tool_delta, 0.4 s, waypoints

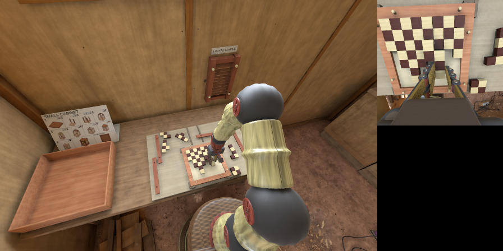R 163 895 426, 0 100 0, 97 0 26, 26. Base. Camera 970, 0 77 63, 100 0 0

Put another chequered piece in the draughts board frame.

R500500506501500499491 B500499500
